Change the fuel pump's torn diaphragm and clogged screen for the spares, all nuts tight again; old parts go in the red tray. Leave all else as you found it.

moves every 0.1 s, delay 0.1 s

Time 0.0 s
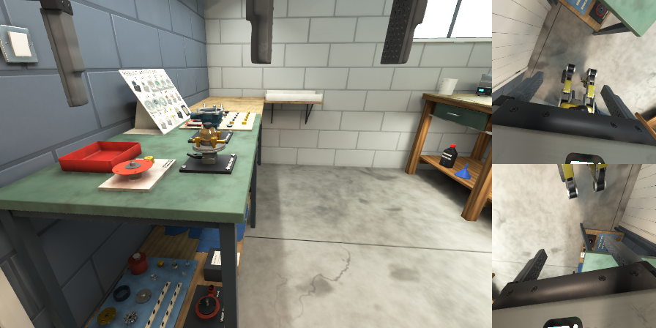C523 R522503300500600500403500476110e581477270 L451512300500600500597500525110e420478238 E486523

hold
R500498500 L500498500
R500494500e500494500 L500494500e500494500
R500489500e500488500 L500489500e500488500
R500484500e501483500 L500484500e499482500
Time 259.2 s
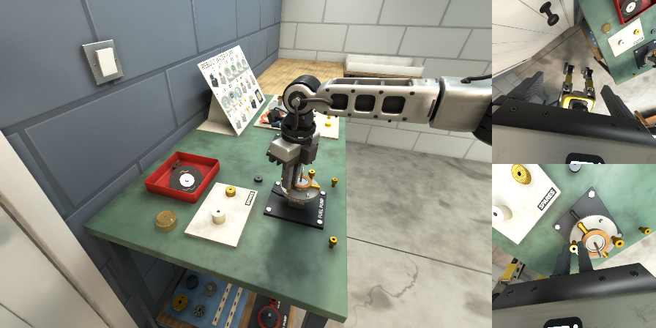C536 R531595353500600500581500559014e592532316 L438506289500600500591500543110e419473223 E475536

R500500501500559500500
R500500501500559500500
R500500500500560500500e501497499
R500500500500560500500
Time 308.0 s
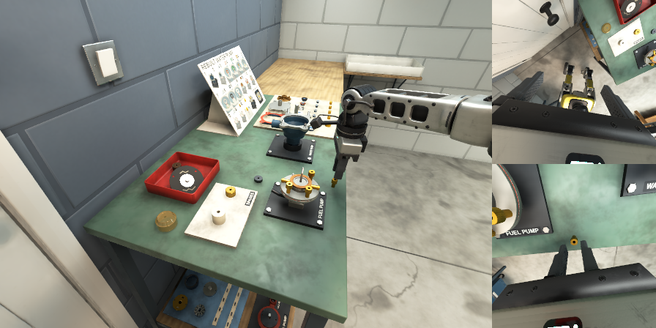C536 R569606377500600500520500598026e598538312 L438506289500600500590500543110e419473222 E475536

R500504500
R500509500
R499512500
R499512500
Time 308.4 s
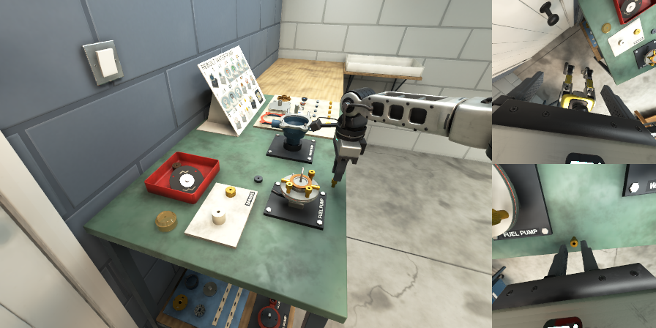C536 R569608377500600500520500598026e598539312 L438506289500600500590500543110e419473223 E475536

R500510500
R500507501
R500504501
R500502500
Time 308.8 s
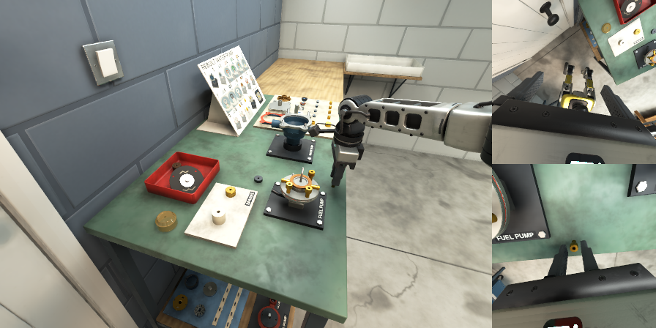C536 R569612377500600500520500598026e597540313 L438506289500600500590500543110e419473223 E475536

hold
R500500500500500500484
R500500500
hold
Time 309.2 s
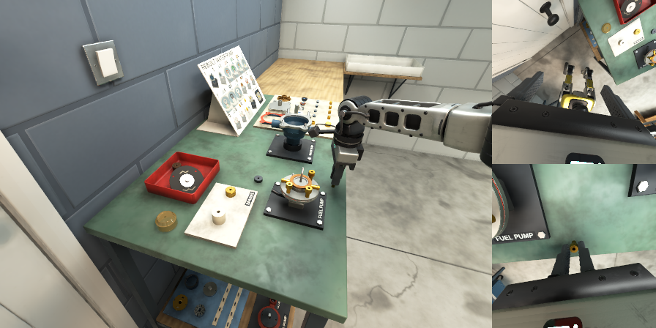C536 R569612377500600500520500598015e597540313 L438506289500600500591500543110e419473223 E475536

hold
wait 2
R500490500
R500479500
R500471500
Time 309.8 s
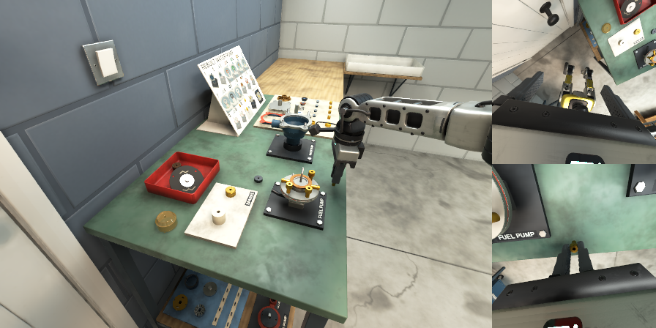C536 R569611377500600500520500598015e597540313 L438506289500600500590500543110e419473222 E475536

R500468500
R500466500
R500466500
R500466500
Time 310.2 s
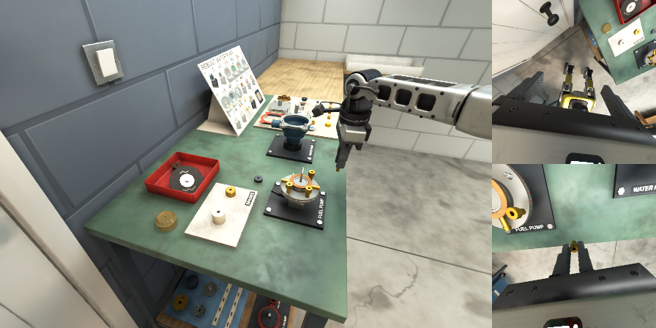C536 R569595377500600500520500598015e599536312 L438506289500600500590500543110e419473222 E475536

R498466499500497500500e500487499
R491467498500484500500
R484469496500469500500
R477479494500456499500
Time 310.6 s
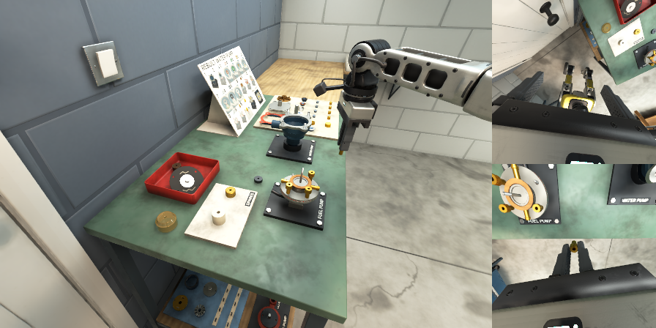C536 R567581377500600500504500600015e599531311 L438507289500600500590500543110e419473223 E475536

R472489493500448499500
R470496492499444500500
R471499492499444500500
R470500492500443500500e491496505
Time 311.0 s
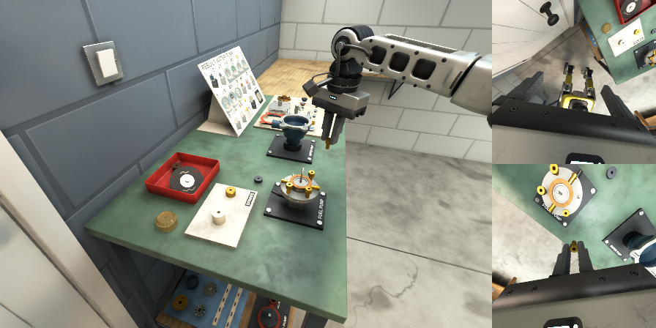C536 R555577373500600500433500574015e595530314 L438507289500600500590500543110e419473222 E475536

R471500492500443500500
R471501492500444500500
R472504493499447500500
R477513494500455500500
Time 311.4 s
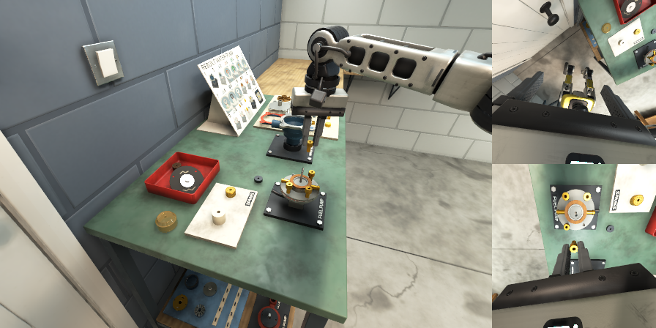C536 R542577370500600500400500499015e591529316 L438506289500600500591500543110e419473223 E475536

R483521495500466501500
R491525498500481501500
R497526500
R500522500500499500500
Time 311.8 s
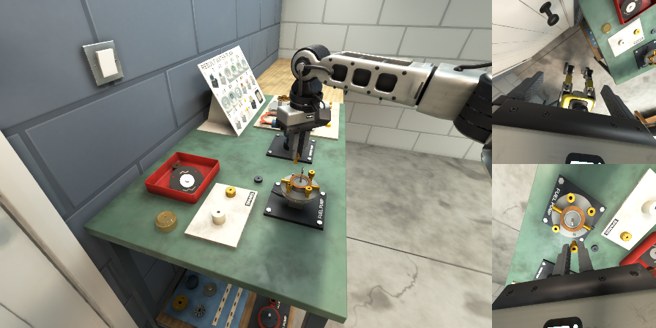C536 R536586368500600500409500458015e588532318 L438506289500600500591500543110e419473222 E475536

R500515499
R500508500
hold
hold
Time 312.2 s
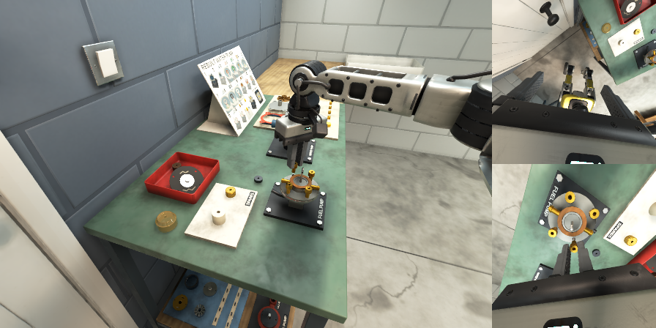C536 R536592368500600500409500458015e588534318 L438506289500600500591500543110e419473222 E475536

hold
R500503499
R500506499
R501508500
R500507500
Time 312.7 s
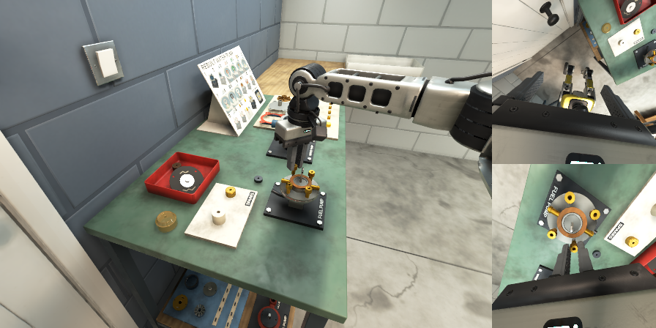C536 R536593368500600500409500458015e588535318 L438506289500600500590500543110e419473222 E475536

R500505500
hold
hold
hold
R501501500500524500500e500497500
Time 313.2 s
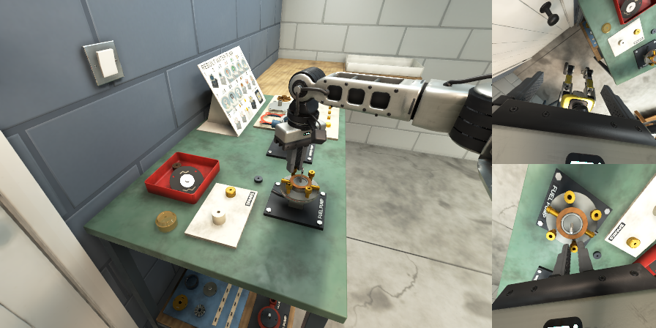C536 R536595368500600500409500458015e588535318 L438506289500600500590500543110e419473223 E475536

R501501500500548500500
R500501500500557500500
R500501500500557500500
R501501500500558500500
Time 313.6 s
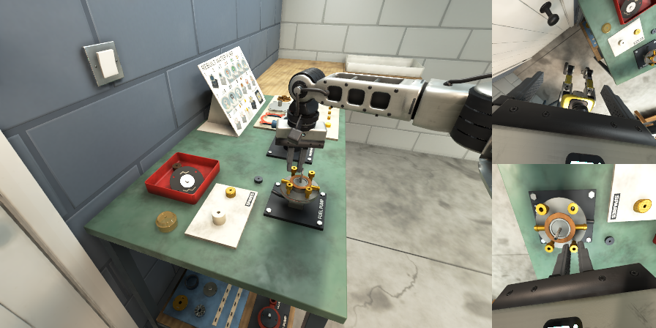C536 R536595368500600500403500523015e588535318 L438507289500600500590500543110e419473222 E475536

R501501500499558500500e499497500
R501501500499558500500
R501501500500557500500
R501501500500557500500
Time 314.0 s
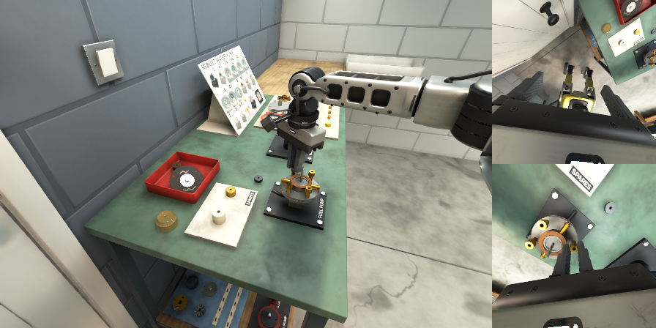C536 R536594368500600500454500589015e588534318 L438506289500600500590500543110e419473223 E475536

R501501500500558500500
R501501500500558500500
R501501500499558500500e498497501
R501501500499558500500
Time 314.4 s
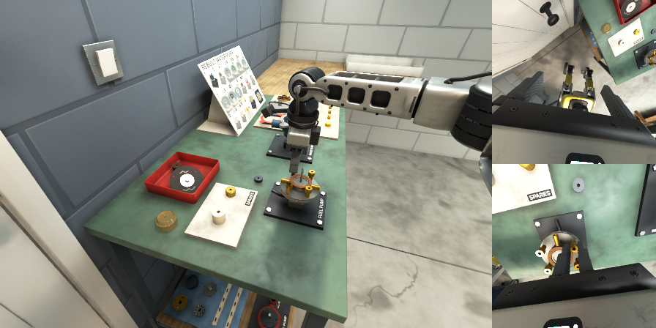C536 R536594368500600500537500593015e588534318 L438506289500600500591500543110e419473223 E475536

R501501500500558500500
R501501500500557500500
R501501500499557500500
R501501500499558500500
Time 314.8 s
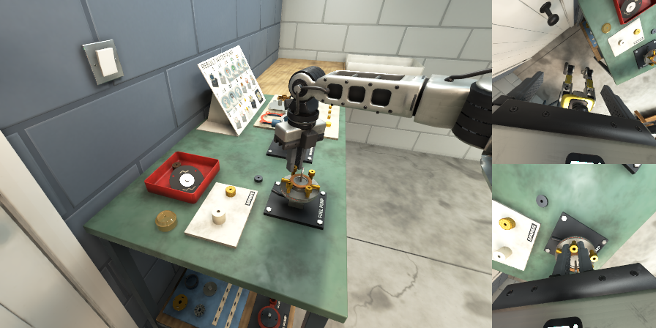C536 R536594368500600500595500532015e588533318 L438506289500600500591500543110e419473223 E475536

R500501500500558500500e500498500
R500501500500558500500
R500501500500558500500
R500501500500557500500
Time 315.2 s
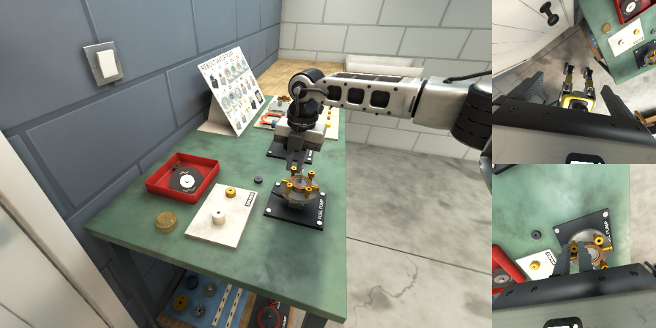C536 R536595368500600500586500449015e588534318 L438507289500600500590500543110e419473223 E475536

R500501500499557500500e499497500
R500501500500558500500
R500501500500558500500
R500501500500557500500
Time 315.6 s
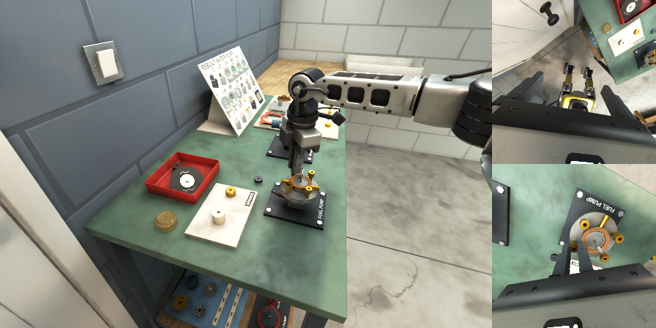C536 R536595368500600500517500401015e588533318 L438507289500600500590500543110e419473223 E475536

R500501500500554500500
R500501500500534500500
R500501500500512500500
hold
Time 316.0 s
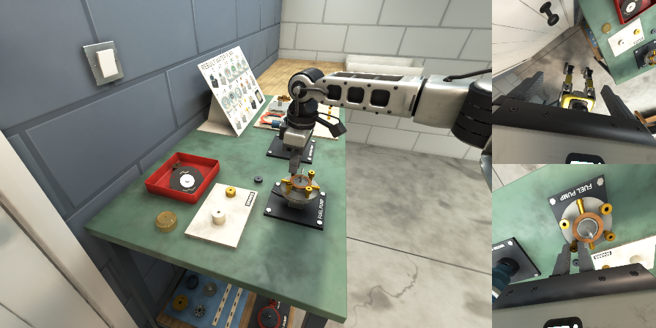C536 R536595368500600500457500410015e588533318 L438507289500600500590500543110e419473223 E475536

hold
R500501501500475500510
R500501501500450500509e498498501
R499501500500440500500
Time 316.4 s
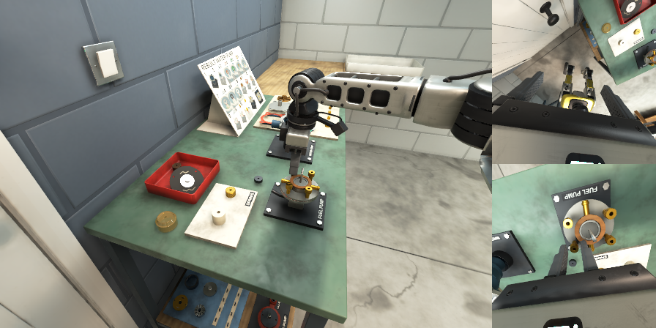C536 R536595368500600500479500402025e588533318 L438507289500600500590500543110e419473222 E475536

R499499500500440500500
R500499500500440500500
R500500500500440500500
R500500500500441500500
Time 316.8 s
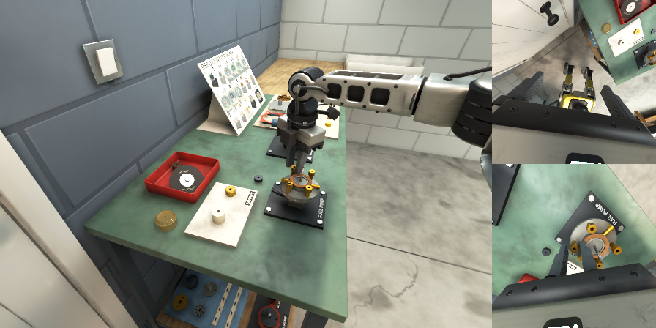C536 R536594368500600500564500423024e588533318 L438506289500600500591500543110e419473223 E475536

R500500500500441500500e500499500
R500500500500440500500
R500500500500440500500
R500500500500440500500
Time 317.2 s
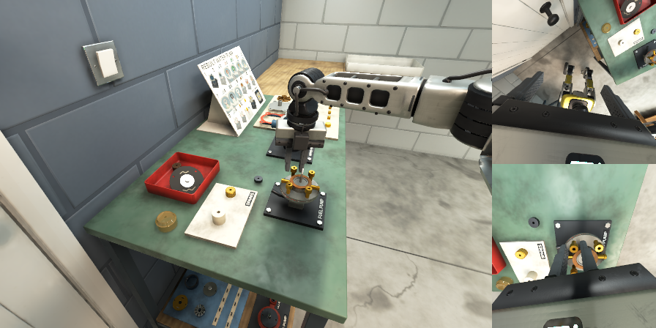C536 R536595368500600500600500501024e588534319 L438506289500600500591500543110e419473223 E475536

R500499500500441500500
R500500500500441500500e501498499
R500500500500440500500
R500500500500440500500
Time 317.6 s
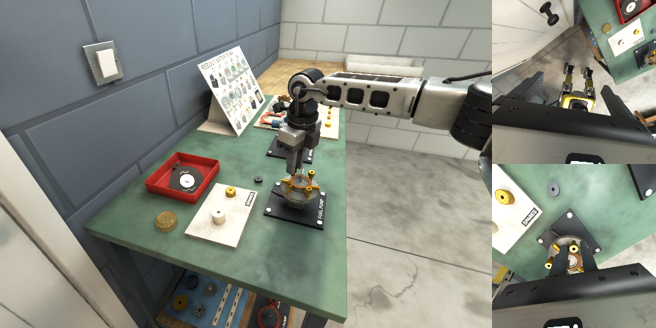C536 R536595368500600500571500571024e588534318 L438507289500600500591500543110e419473222 E475536

R500500500500440500500
R500500500500440500500
R500500500500440500500
R500500500500441500500e501498499
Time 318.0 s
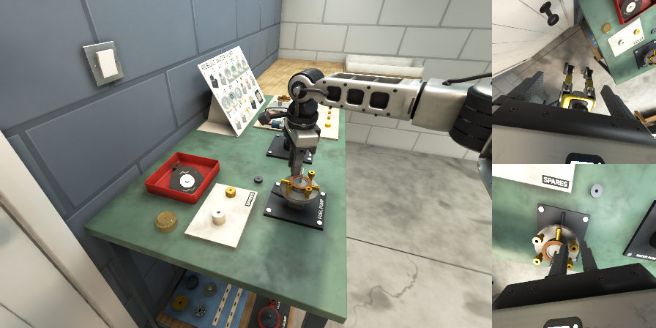C536 R536595368500600500489500599024e588535318 L438507289500600500590500543110e419473222 E475536

R500500500500441500500
R500500500500440500500
R500500500500440500500
R500499501500440500500
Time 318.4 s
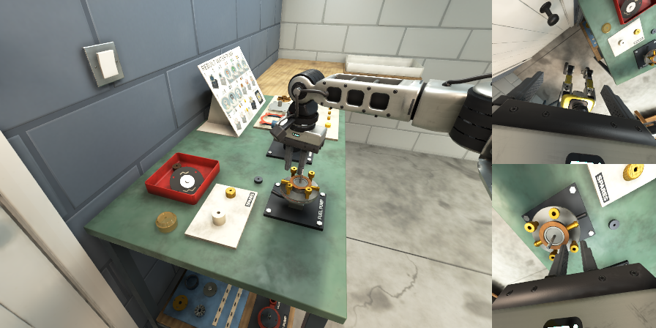C536 R536596368500600500410500544024e588535318 L438507289500600500590500543110e419473222 E475536

R500500500500441500500
R500500500500441499500
R500500500500448499486e499497500 Le500501500
R500500500500489500500
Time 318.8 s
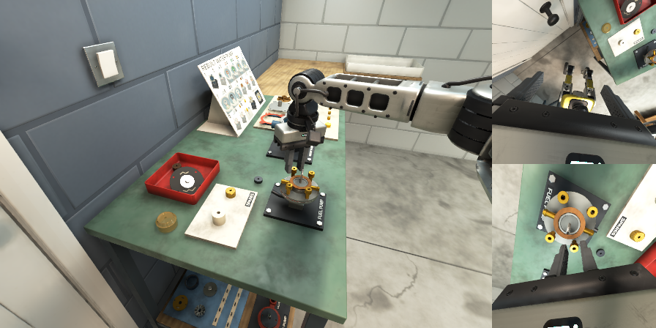C536 R536595368500600500409500459024e588536318 L438507289500600500590500543110e419473222 E475536

R500500500500534500500
R500500500500556500500
R500500500500560500500
R500500500500560500495
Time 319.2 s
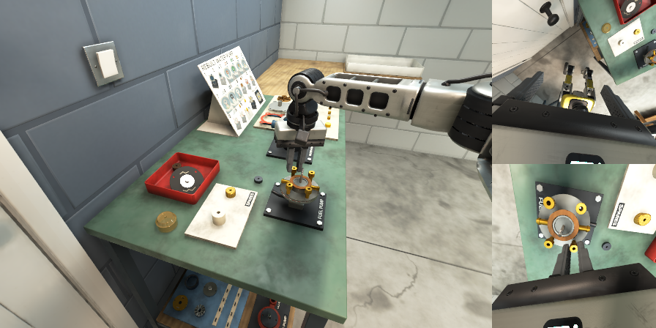C536 R536595368500600500400500506015e588535318 L438507289500600500590500543110e419473222 E475536

R500500500500560500500e499496500
R500500500500560500500
R500500500500559500500
R500500500500559500500
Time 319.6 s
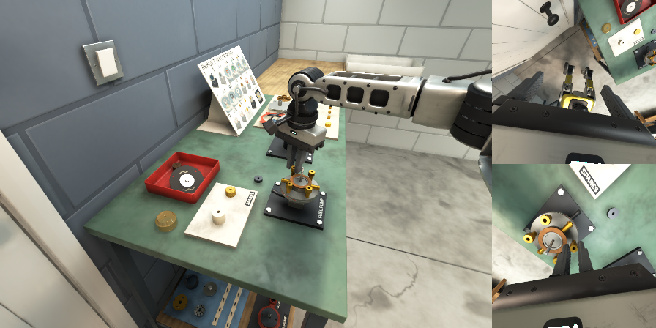C536 R536595368500600500433500574015e588534319 L438506289500600500590500543110e419473223 E475536

R500500500500560500500
R500500500500560500500
R500500500500560500500
R500500500500560500500e501497499
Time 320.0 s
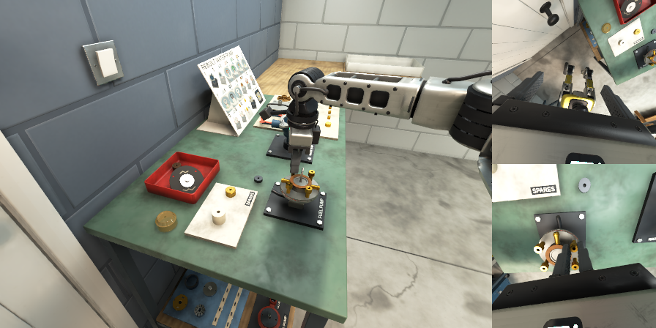C536 R536595368500600500527500596015e588534319 L438506289500600500591500543110e419473223 E475536

R500500500500559500500
R500500500500559500500
R500500501500560500500
R500500501500560500500
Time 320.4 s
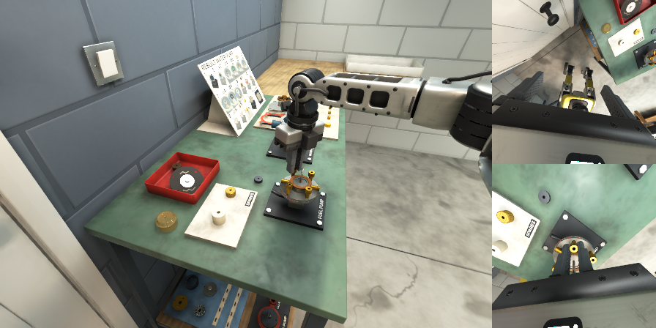C536 R536595368500600500592500540015e588534318 L438507289500600500590500543110e419473222 E475536

R500500501500560500500e499496500
R500500501500560500500
R500500501500560500500
R500500501500560499500
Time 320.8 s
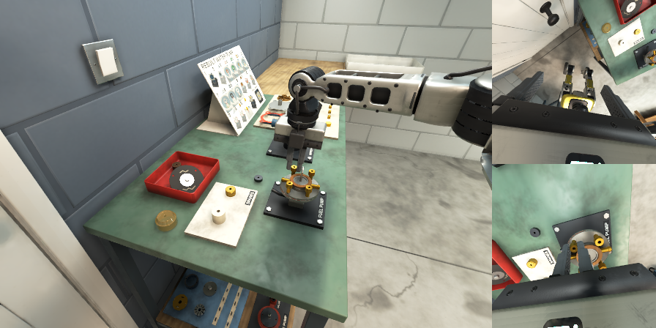C536 R536594368499600500589500454015e588532319 L438506289500600500590500543110e419473223 E475536

R501500501500559499500
R501500500500559500500
R501500500500560500500
R500500500500560500500e500498500
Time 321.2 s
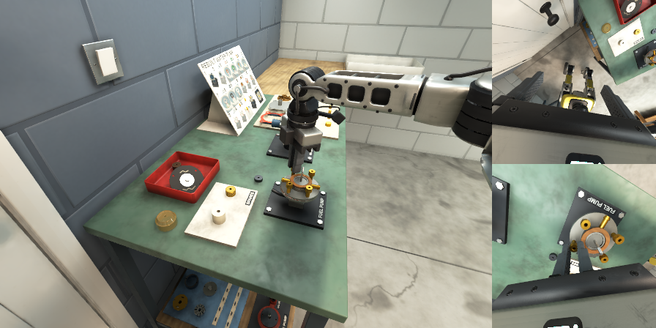C536 R536594368499600500520500402015e588533318 L438506289500600500591500543110e419473223 E475536

R500500500500556499500
R501500500500535499500
R501500500500513500500
hold
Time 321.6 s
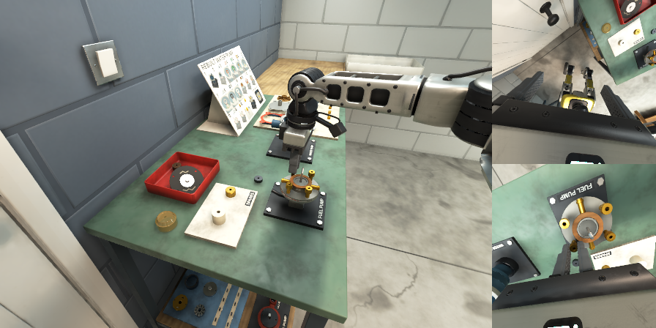C536 R536595368500600500457500410015e588533318 L438506289500600500590500543110e419473223 E475536

hold
R500500500500475500510
R500500500500450500500
R501500500500441500500e500499500
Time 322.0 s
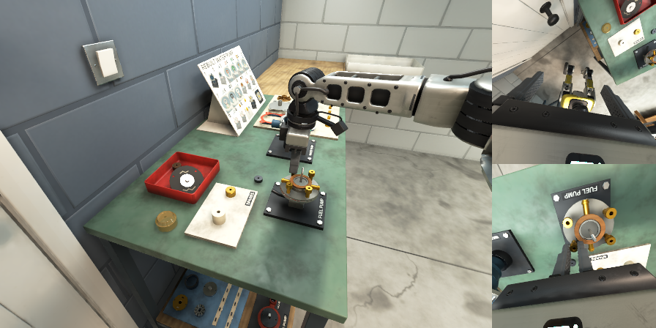C536 R536595368500600500480500402025e588533318 L438506289500600500590500543110e419473223 E475536

R500500500500440500500
R499500500500440500500
R500500500500440500500
R500500500500440500500
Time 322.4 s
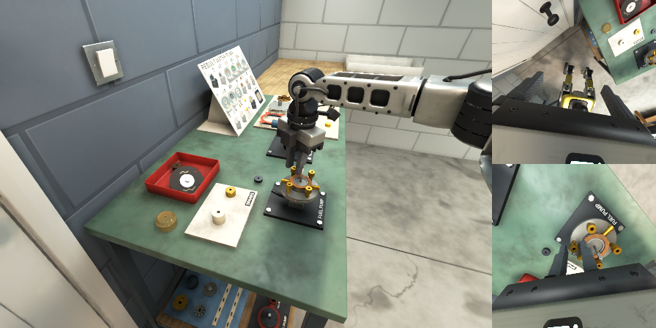C536 R536595368500600500564500423025e588533318 L438506289500600500590500543110e419473223 E475536

R500500500501441500500e500498500
R500500500501441500500
R500499500500440500500
R500500500500440500500
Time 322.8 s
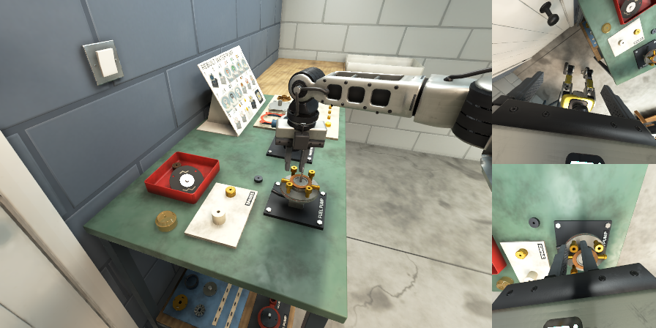C536 R536595368500600500600500501025e588533318 L438506289500600500590500543110e419473223 E475536

R500500500500440500500
R500500500500440500500
R500500500500441500500e500499500
R500500500500441500500
